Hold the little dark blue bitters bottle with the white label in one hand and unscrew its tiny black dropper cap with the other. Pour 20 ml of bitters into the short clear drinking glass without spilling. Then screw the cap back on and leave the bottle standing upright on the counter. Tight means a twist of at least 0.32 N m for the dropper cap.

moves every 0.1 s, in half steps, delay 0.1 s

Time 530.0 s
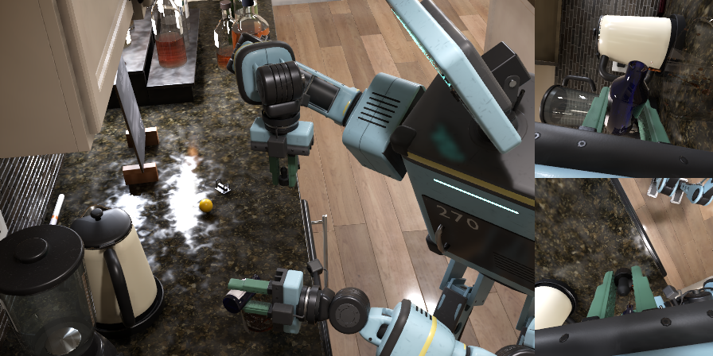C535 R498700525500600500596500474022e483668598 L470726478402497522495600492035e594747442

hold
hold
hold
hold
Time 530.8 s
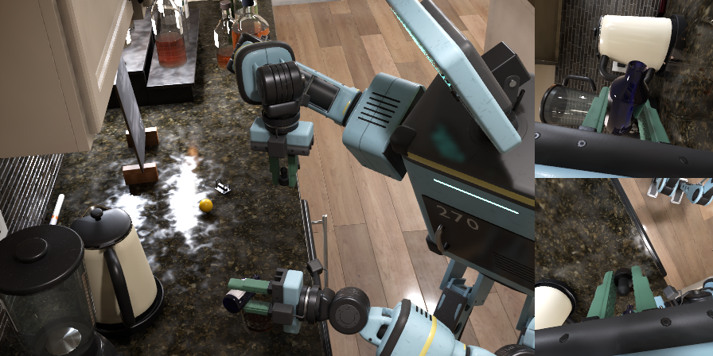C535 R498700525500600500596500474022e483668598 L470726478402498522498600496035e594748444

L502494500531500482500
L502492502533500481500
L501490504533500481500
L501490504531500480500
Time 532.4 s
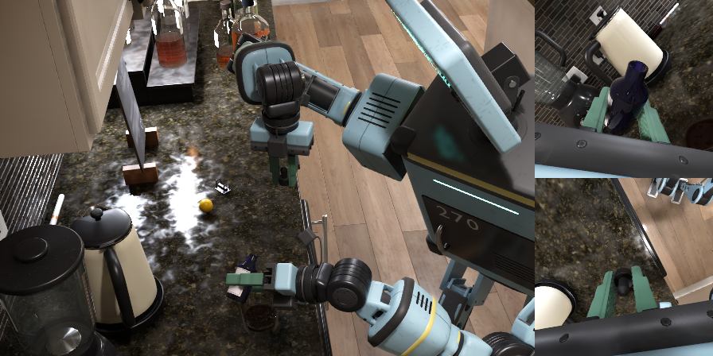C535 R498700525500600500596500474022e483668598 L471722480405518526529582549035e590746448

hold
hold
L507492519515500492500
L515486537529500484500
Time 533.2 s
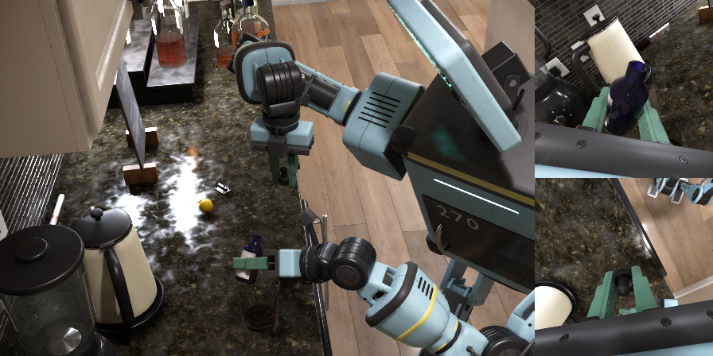C535 R498701525500600500596500474022e483668598 L476718491409525533541559570035e587744450

L519492551533502481500e493484495
L521498552533500481500e494492499
L523506552533500479500e494492497
R499500496 L523506552533502481500e496490497
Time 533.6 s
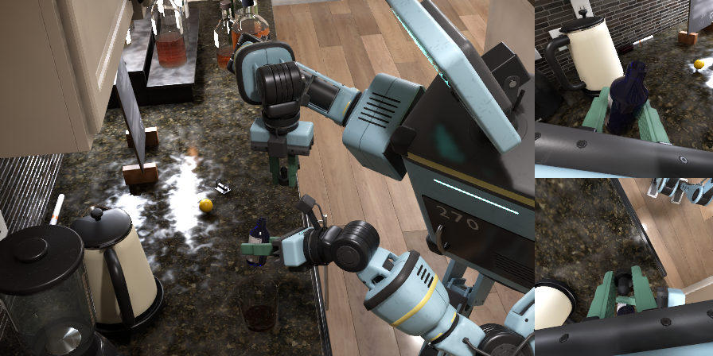C535 R498701525500600500596500474022e483668598 L480717502413529540548533581035e585742450

R481502479 L522510554533502481500e498504512
R463508460 L520518556531500480500e498512516
R460520456 L514532557529500482500e499514518
R467530463500500500500 L505540551522500487500e503518523
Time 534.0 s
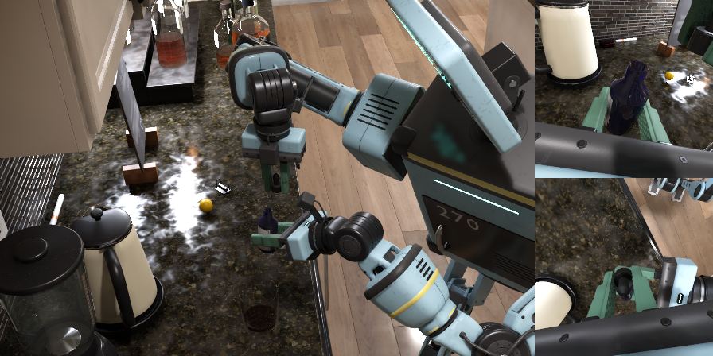C535 R493702520500600500596500474022e482667595 L484720513417531547551509585035e585743452

R481538481 L501528533513500494500
R493540495
R500524500
hold
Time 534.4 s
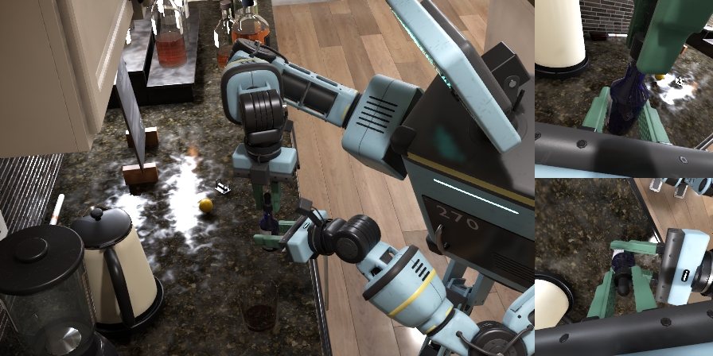C535 R490710516500600500597500474022e481668592 L484725518418530549552500586035e586746455

hold
R500500500
hold
hold
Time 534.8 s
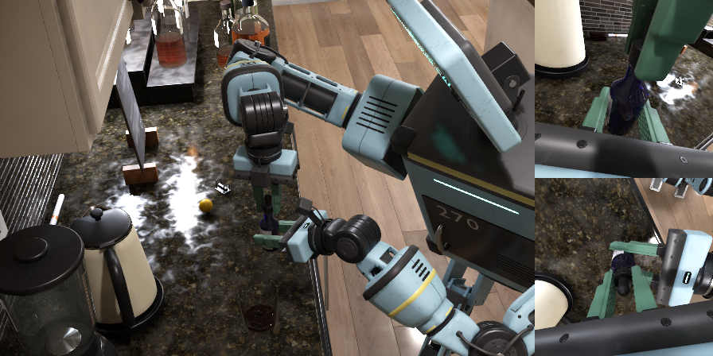C535 R490710516500600500596500474022e481668592 L484725518418530549552500586035e586745455

hold
hold
hold
hold
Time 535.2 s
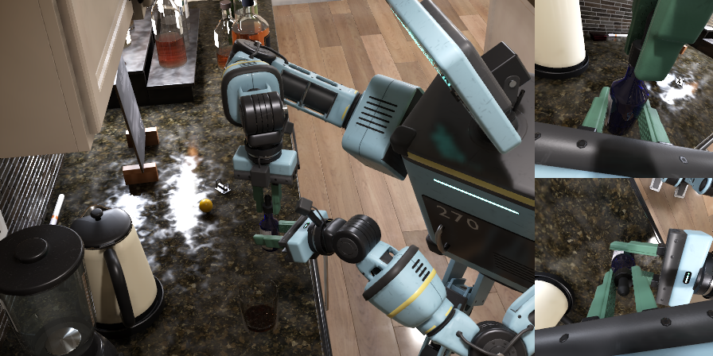C535 R490710516500600500596500474022e481668592 L484725518418530549552500586035e586745455

hold
hold
hold
hold
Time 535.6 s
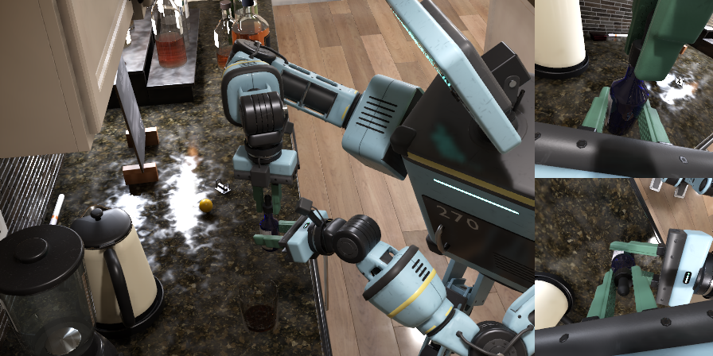C535 R490710516500600500596500474022e481668592 L484725518418530549552500586035e586745455

hold
hold
hold
hold
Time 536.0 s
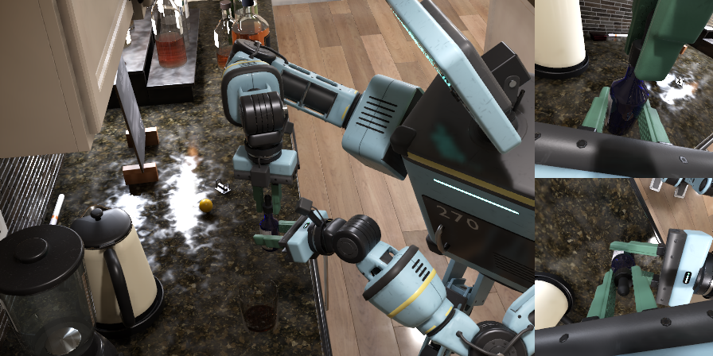C535 R490710516500600500596500474022e481668592 L484725518418530549552500586035e586745455

hold
hold
hold
hold
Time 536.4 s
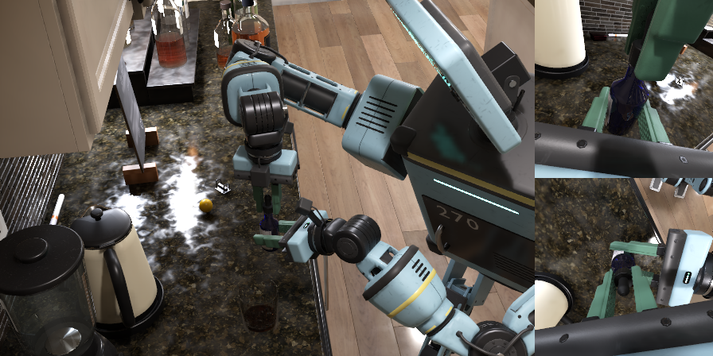C535 R490710516500600500596500474022e481668592 L484725518418530549552500586035e586745455

hold
hold
hold
hold
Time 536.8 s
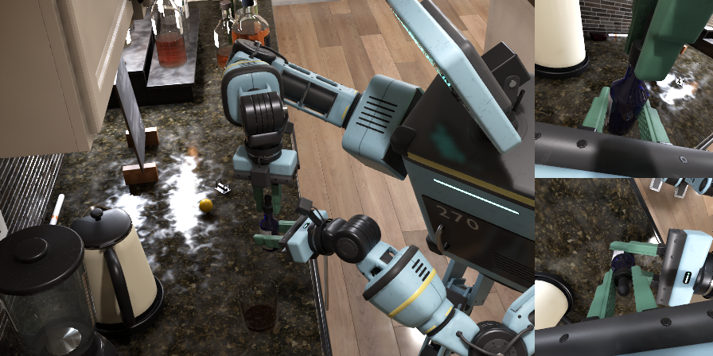C535 R490710516500600500596500474022e481668592 L484725518418530549552500586035e586745455

hold
hold
hold
hold
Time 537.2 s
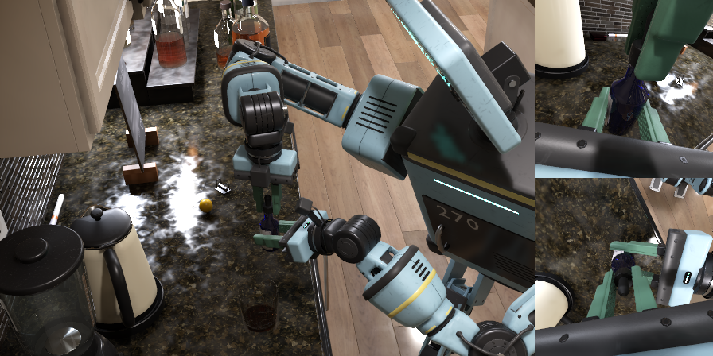C535 R490710516500600500596500474022e481668592 L484725518418530549552500586035e586745455

hold
hold
hold
hold
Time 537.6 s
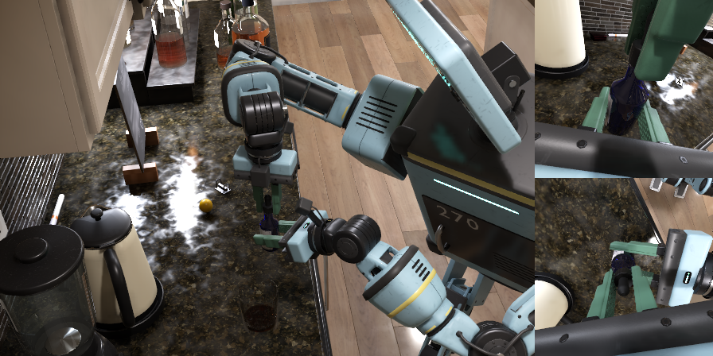C535 R490710516500600500596500474022e481668592 L484725518418530549552500586035e586745455

hold
hold
hold
R498502500
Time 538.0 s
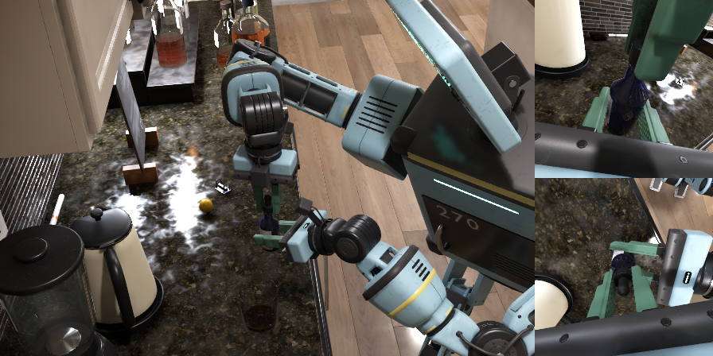C535 R490710516500600500596500474022e481668592 L484725518418530549552500586035e586745455

R498504500502500502500
R498508500
R500512498
R500516500
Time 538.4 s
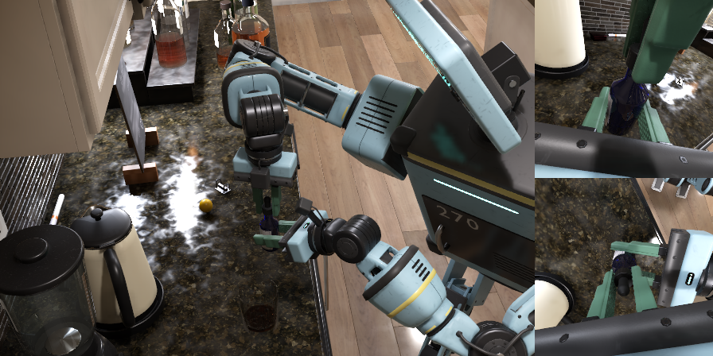C535 R490711516499600501596501474022e481668591 L484725518418531549552500586035e586746455

R500516500e495512503 L500496502500500500500
Re494514499
hold
R502510500
